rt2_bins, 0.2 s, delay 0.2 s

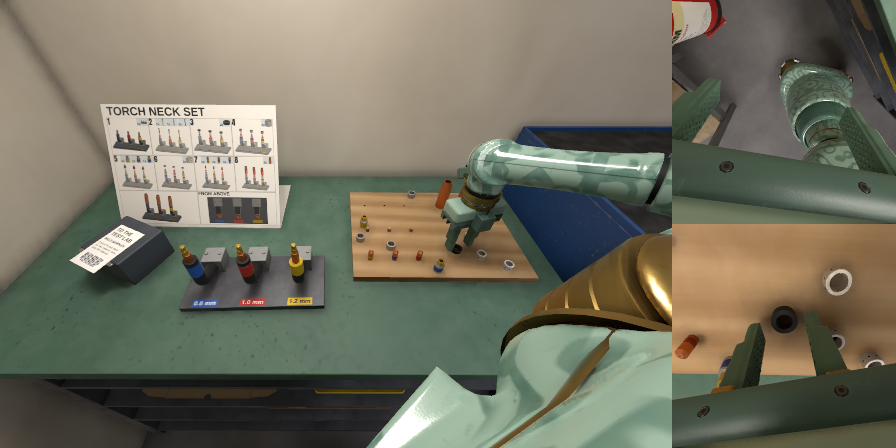R 299 -542 47, -1 -1 -100, -43 -90 1, 38. L 383 290 299, 0 0 -100, 0 -100 0, 110. Base. Head -40 44. Camera 155 -53 514, 55 -46 -69, -64 -77 0

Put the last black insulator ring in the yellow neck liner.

0 129 128 125 128 128 128 167 128 128 128 128 128 128 0 128 128 128 128 128
